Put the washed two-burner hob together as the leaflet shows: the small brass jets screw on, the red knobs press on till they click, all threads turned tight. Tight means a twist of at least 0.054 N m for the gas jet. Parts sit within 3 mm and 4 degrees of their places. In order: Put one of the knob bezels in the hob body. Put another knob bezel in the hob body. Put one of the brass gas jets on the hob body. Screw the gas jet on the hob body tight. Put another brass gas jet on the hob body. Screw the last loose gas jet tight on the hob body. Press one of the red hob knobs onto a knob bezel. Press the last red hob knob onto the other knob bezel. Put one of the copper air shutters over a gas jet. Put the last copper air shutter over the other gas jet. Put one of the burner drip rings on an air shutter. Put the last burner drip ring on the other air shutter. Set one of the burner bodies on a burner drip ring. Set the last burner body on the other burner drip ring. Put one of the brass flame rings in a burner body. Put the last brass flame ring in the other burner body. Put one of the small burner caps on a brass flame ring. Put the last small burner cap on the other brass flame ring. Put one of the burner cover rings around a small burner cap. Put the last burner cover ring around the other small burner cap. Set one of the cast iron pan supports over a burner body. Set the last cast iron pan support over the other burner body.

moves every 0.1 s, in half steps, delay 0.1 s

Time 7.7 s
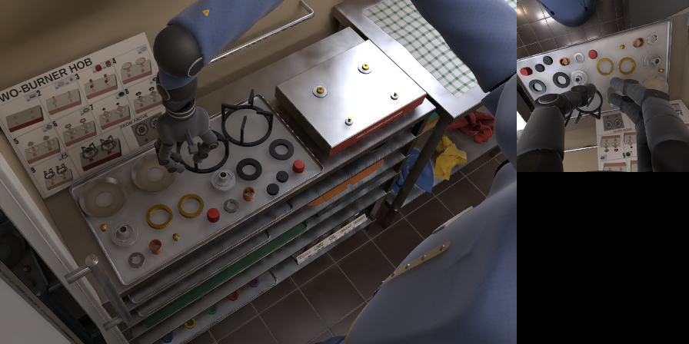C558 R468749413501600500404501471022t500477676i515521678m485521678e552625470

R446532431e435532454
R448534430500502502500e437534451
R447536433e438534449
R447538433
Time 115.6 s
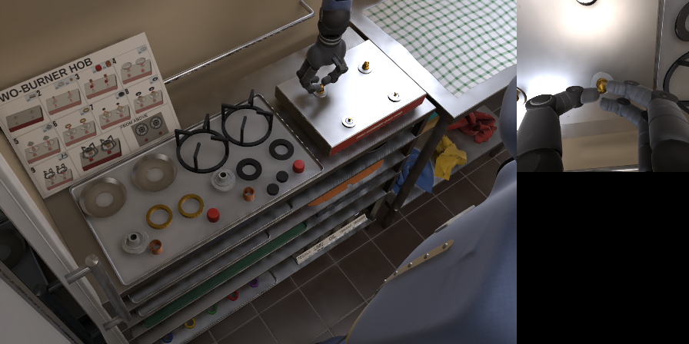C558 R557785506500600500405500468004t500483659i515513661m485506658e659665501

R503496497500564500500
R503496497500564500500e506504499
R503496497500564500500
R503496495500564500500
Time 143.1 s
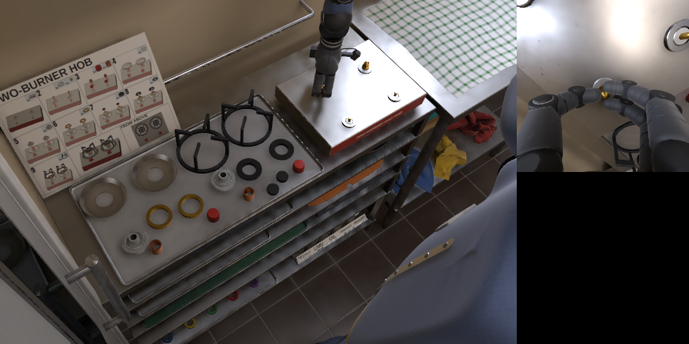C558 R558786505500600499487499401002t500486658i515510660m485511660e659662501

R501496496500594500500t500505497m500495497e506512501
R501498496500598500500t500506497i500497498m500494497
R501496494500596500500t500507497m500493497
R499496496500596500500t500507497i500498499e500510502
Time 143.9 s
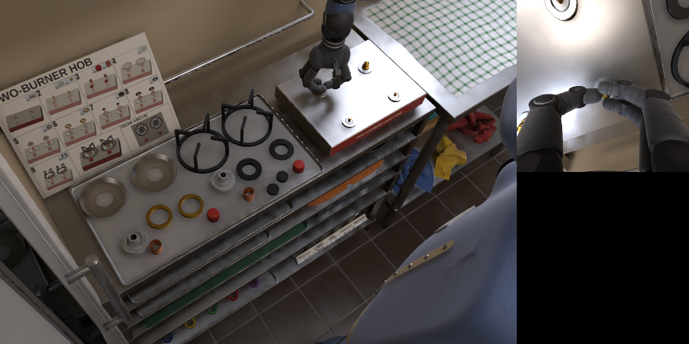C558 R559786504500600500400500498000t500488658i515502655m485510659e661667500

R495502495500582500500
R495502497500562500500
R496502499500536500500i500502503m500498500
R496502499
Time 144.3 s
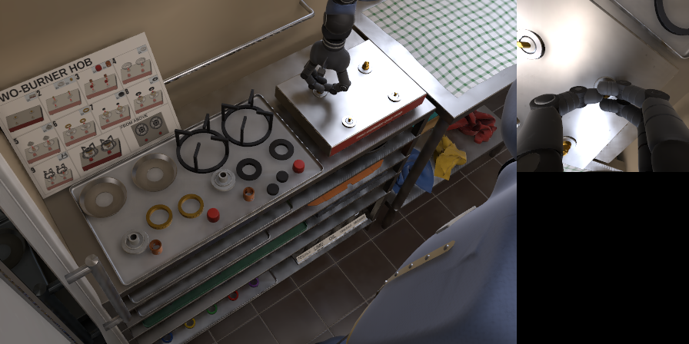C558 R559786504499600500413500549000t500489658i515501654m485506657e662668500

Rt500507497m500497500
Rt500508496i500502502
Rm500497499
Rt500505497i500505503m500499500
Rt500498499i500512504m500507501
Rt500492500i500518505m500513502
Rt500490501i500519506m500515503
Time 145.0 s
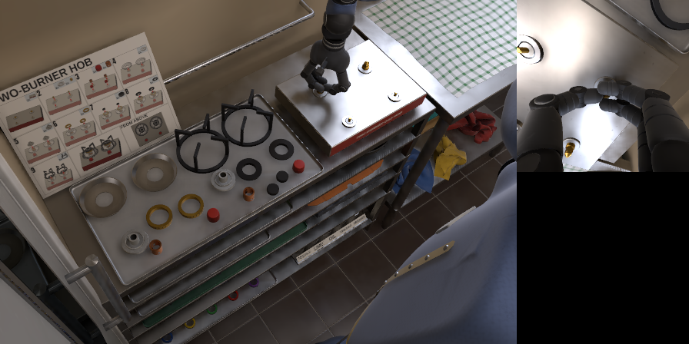C558 R559786504499600500414499551000t500488657i515502654m485506657e662669500

R498502499500500498500t500490502i500519507m500514503
Rt500496501i500512503m500506501
Ri500503501m500501501
Rt500501500i500499500m500499500
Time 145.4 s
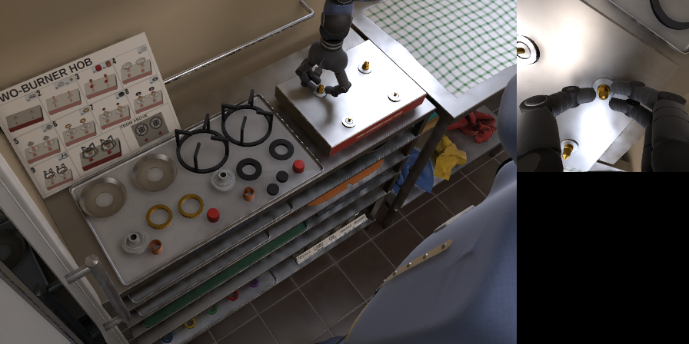C558 R558787504500600499414500551021t500478659i515521661m485521660e661669500

Ri500497499
hold
hold
R500488498i500499500e498488500
R497476495
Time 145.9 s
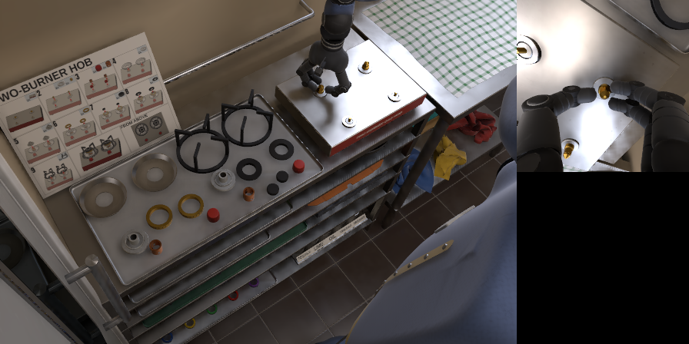C558 R559787504500600500414500551019t500479659i515520660m485520660e661669500

R488464482
R478462466t500495500i500505500m500504500e479464505
R457468442500496500500t500492500i500508500m500507500e450446508
R441482424500490500500m500507500e428460509
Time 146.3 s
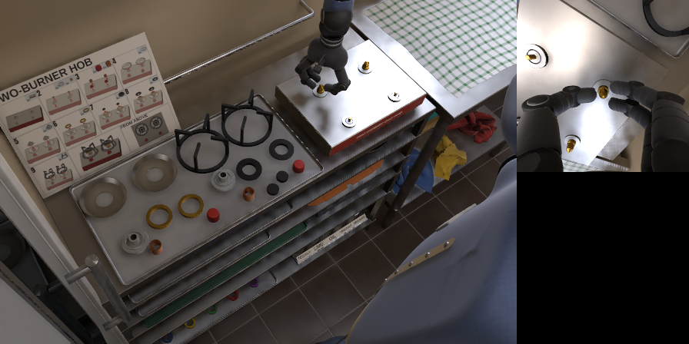C558 R556781501500600500414500551020t500478659i515520660m485521660e659664501

R433494411500480500500e422484508
R432494411500472500500
R436500413500468500500
R435498411500466500500
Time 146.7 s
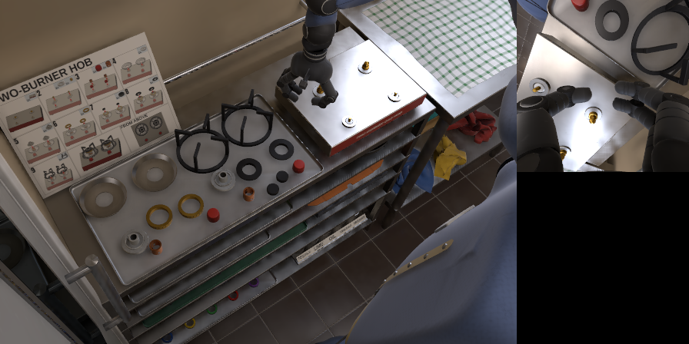C558 R543779485500600500408500539034t500471659i515527660m485527660e643657503

R435500411498468500500e416504500
R433500411498468500500e411498497
R433502411500468500500e404502492
R433502411500468500500e403506488
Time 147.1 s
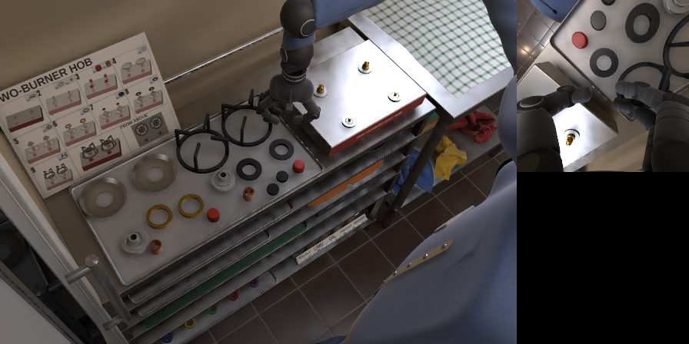C558 R531780469500600500402500519034t500471659i515527660m485527660e624658503

R435504411500468500500e408510487
R434502413499466502500e409510481
R434504413499466502500e406508477
R436506413500468500500e401508472
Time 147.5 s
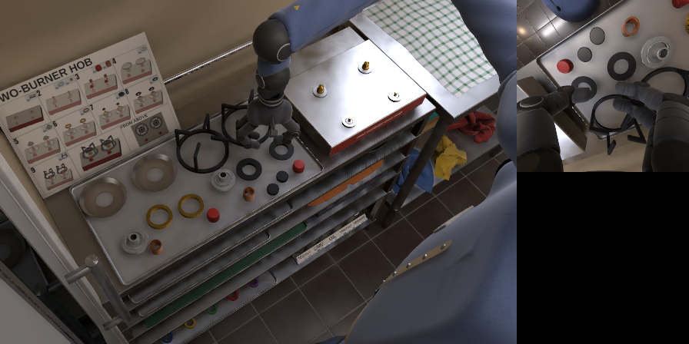C558 R515781448500600500400500492034t500471659i515527660m485527660e602658499

R433506411500468500500e402506470
R437514410500468500500e405518465
R434508413500468502500e406512461
R436514414500468502500e410516458
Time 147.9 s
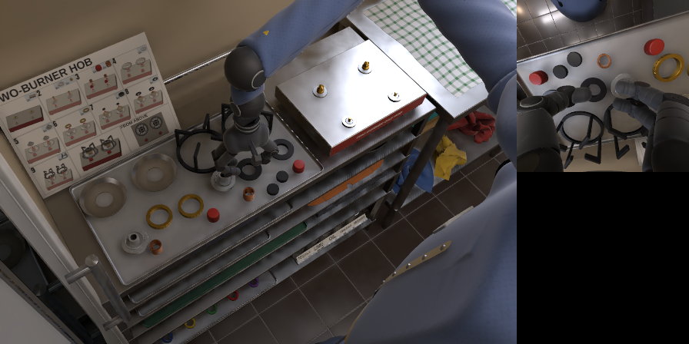C558 R501783430500600500405500469034t500471659i515528660m485527660e580659492

R436516413499466502500e411516453
R442520419500468500500e417518454
R449520434500468502500e433514461
R468532450500470500500
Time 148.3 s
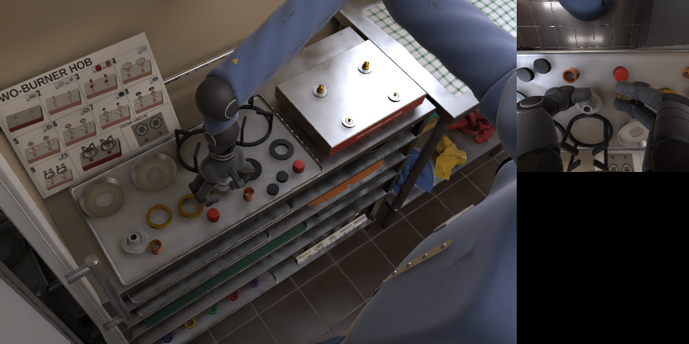C558 R488786413500600500415500447034t500471659i515528660m485527660e560661482

R481522474500476502500
R496520491500484502500
R501510498
hold
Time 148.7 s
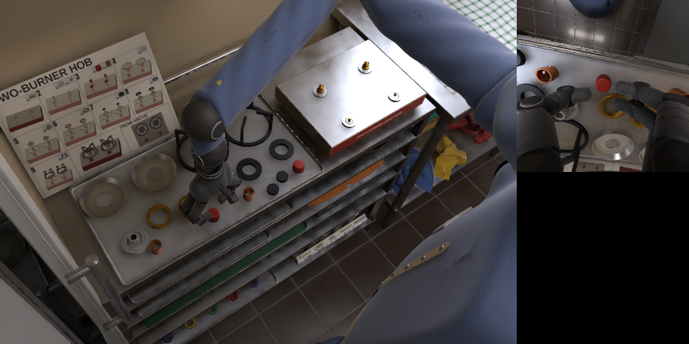C558 R483792407500600500426500433034t500471659i515528660m485527660e553665477

hold
hold
R499510496
R499524494
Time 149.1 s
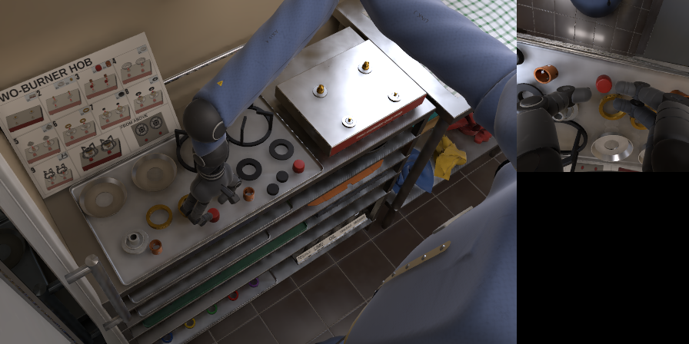C558 R483793407500600500426500433034t500471659i515528660m485527660e553665477

R499532494
R499530496
R500526498500500500500
R500518498
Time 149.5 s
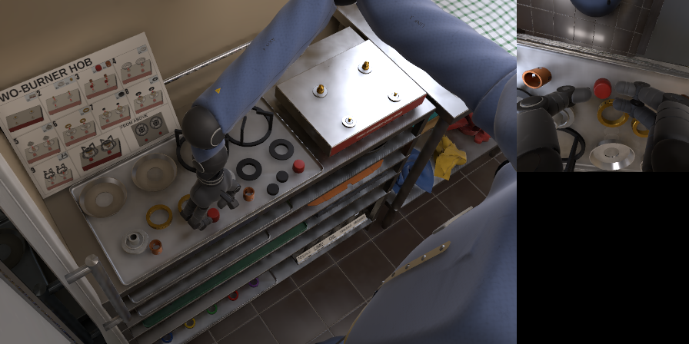C558 R483799407500600500426500433034t500471659i515528660m485527660e552670477

R501512496
R501506496
R500502498
hold
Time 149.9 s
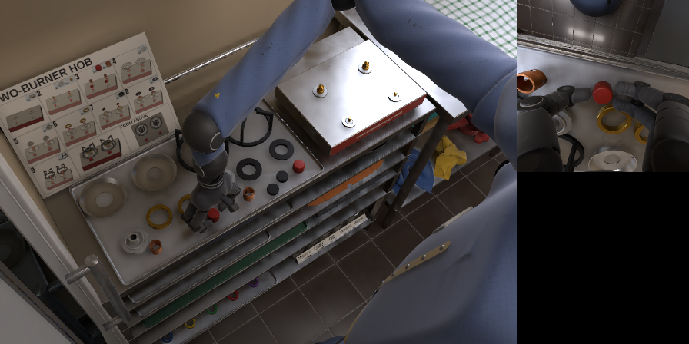C558 R483802406500600500426500433034t500471659i515528660m485527660e552673476

hold
Rt500507500i500496500m500496500
Rt500508500i500495500m500495500
Ri500495500m500495500
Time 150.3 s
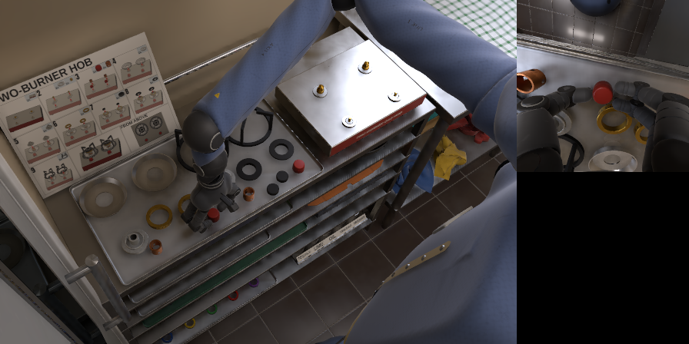C558 R483802407500600500426500433029t500474659i515526660m485526660e552673476

Ri500495500m500495500
Rt500499499i500498499m500498499
Rt500504496i500494497m500494497
Rt500510493i500490495m500490495
Rt500513493i500490495m500489495
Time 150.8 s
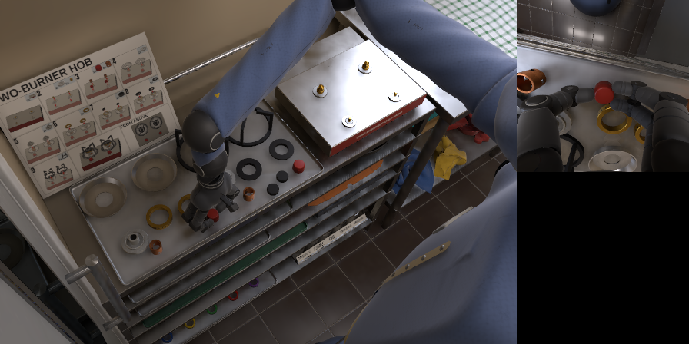C558 R483802407500600500426500433024t500477658i515523660m485522660e552673477

Rt500513494i500488495m500488495
R501492496
R501486496t500514493
R500478498m500488494e503482503
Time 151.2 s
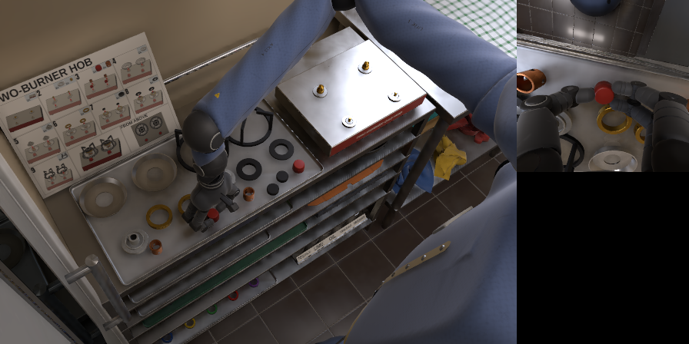C558 R483802407500600500426500433023t500477658i515523660m485522660e552672477

R500474498
R500470498
R501474496
R501482498
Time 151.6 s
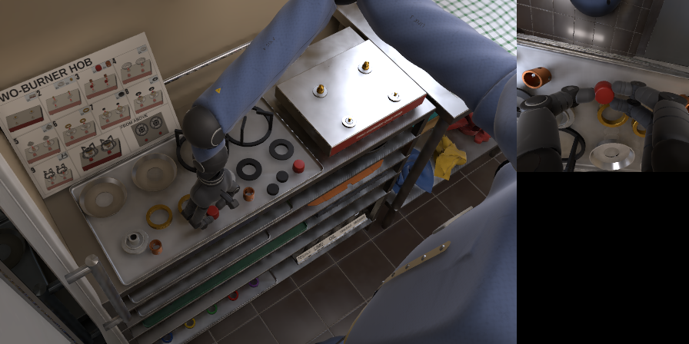C558 R483798407500600500426500433023t500477658i515523660m485522660e552669477

hold
R500498498
hold
hold
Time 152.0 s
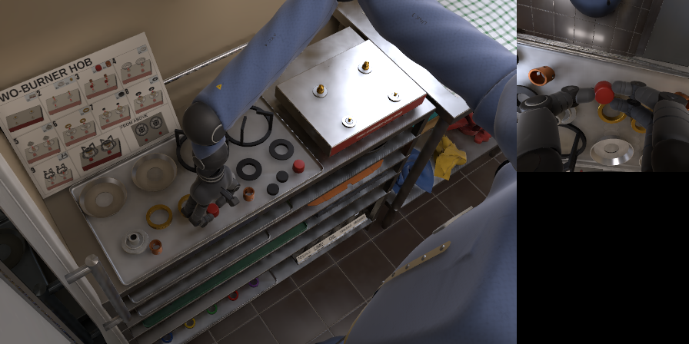C558 R483795407500600500426500433023t500477658i515523660m485522660e552667477

hold
R501498498
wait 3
R504490499
R509480504
R526468514500502500500
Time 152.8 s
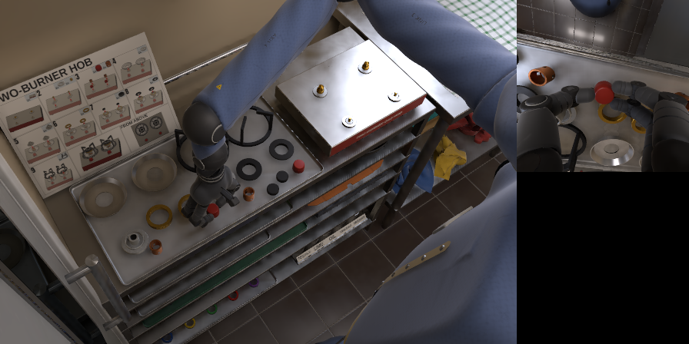C558 R483795407500600500426500433023t500477658i515523660m485522660e553667477

R544460529
R562460545500502500500e570470543
R577464554500502500500e583470546
R584470558500504498500e596476551
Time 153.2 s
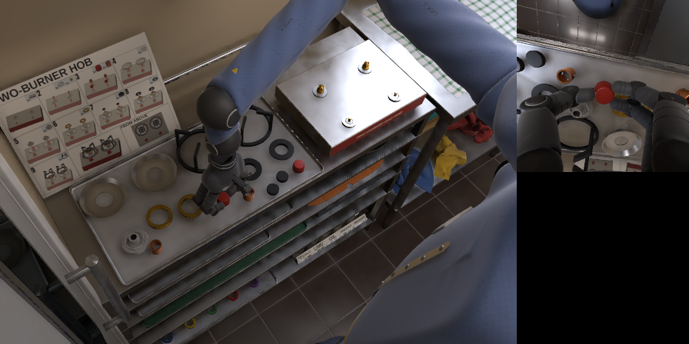C558 R492788413499600500425500433023t500477658i515523660m485522660e563662484

R586474560e602478550
R586478560500502498500
R586482560500502498500
R586484560
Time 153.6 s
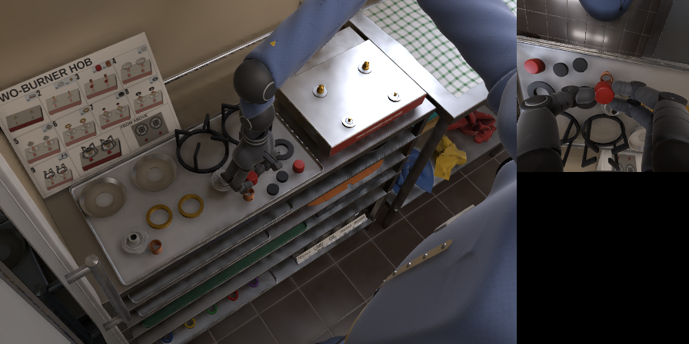C558 R510783426499600500424499435023t500477658i515523660m485522660e583657494

R586482560501502498500t500513494i500487494m500487494e615488532
R587484562502504500500e620484527
R586486560e623488522
R586486560500502498500e619492515
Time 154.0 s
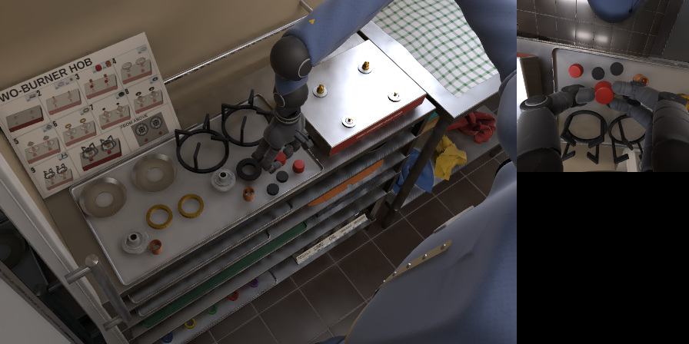C558 R528780439499600500423499436023t500477659i515522660m485522660e608654500

R589488561500502498500e624494510
R587488562501504498500
R587490562
R586490560
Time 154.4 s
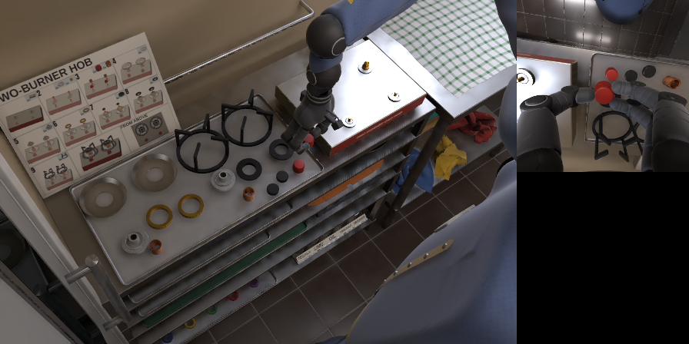C558 R545778451499600500422499437023t500477659i515522660m485522660e634653503

R587490562500502500500e630506485
R587492562500504500500e627504480
R587492562e622506475
R587492562501502498500
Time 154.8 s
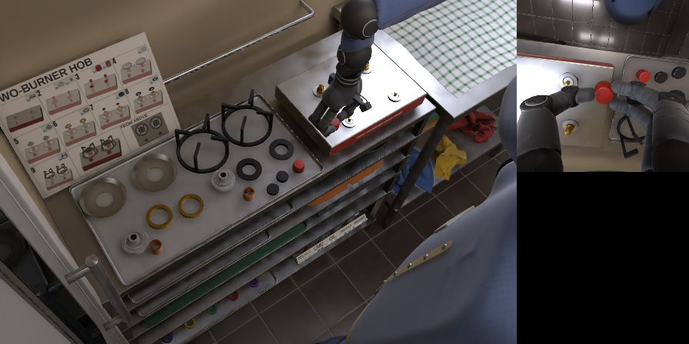C558 R565776466499600499421499439023t500477659i515522660m485522660e661653500

R587494562501502498500
R587494562501504498500
R589494561
R589496561502502500500e604514455
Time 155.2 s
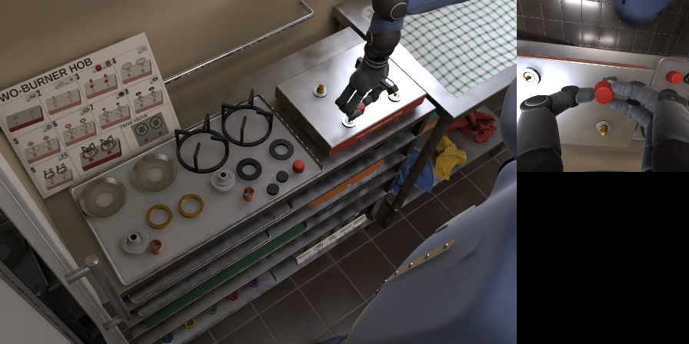C558 R584775480500600499420499441023t500477659i515522660m485522660e685656493

R587498562502502500500
R584498560
R582500559501504498500
R569504549
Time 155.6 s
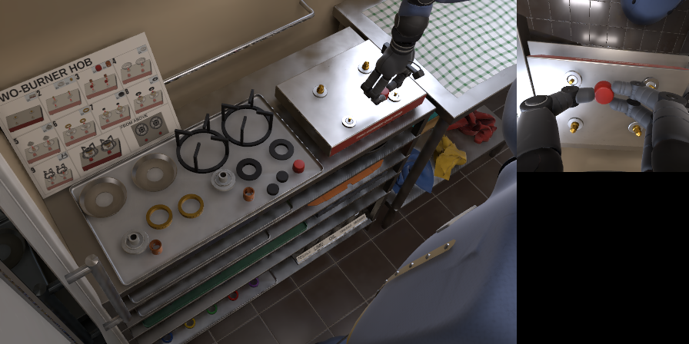C558 R602775493499600499419499442023t500477659i515522660m485522660e705660484

R554508536
R529512518502502500500
R509514504
R500508498
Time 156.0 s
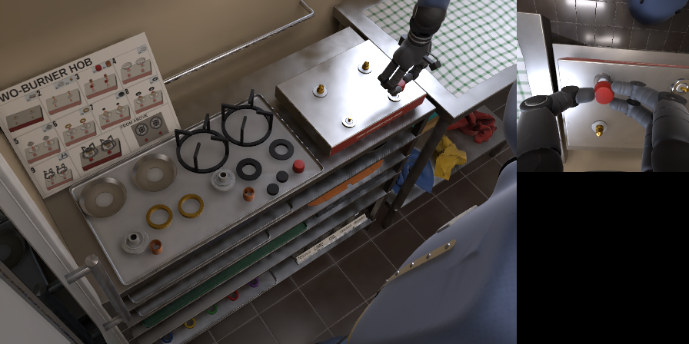C558 R614778501499600499418499443023t500477659i515522660m485522660e714663478

hold
hold
hold
hold
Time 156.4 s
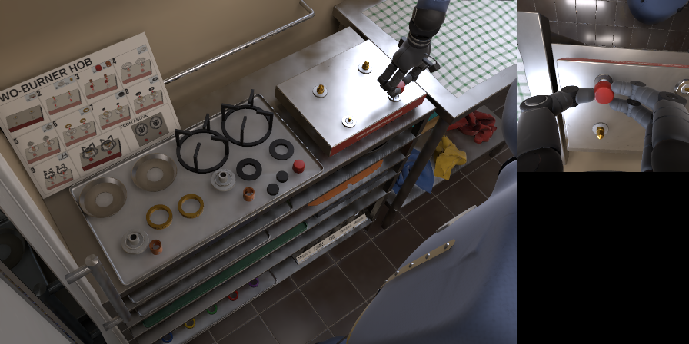C558 R614779502500600500417500443023t500477659i515522660m485522660e714663478

hold
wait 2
R497502497
R497506497
R499510496
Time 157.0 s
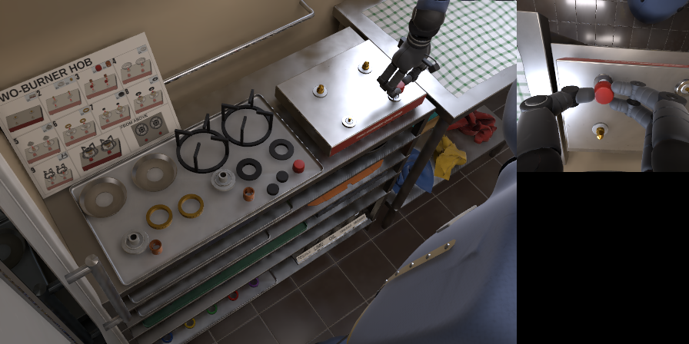C558 R613780501500600500418500443023t500477659i515522660m485522660e714663478

R501510496
R501510496
R499508496
R499506496
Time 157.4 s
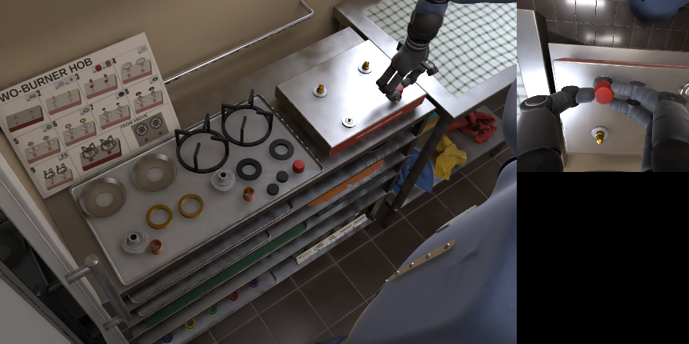C558 R614783501500600500417500444023t500477659i515522660m485522660e713663478

R499502496
R500500498
hold
hold
hold
